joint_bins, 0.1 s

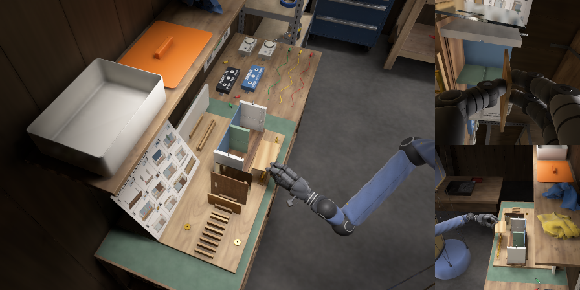R joints 24 41 -77 109 84 -27 13, 761 -286 168, 97 -25 7, -5 10 99, 0, tips 0 -11 176, 15 11 177, -15 11 178. Torso joints 902. Base. Camera 615 493 1332, 28 -54 -79, -89 -45 -1

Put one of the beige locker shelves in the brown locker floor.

121 121 140 120 123 134 133 0 128 128 128 128 128 128 128 128 128 127 128 128 128
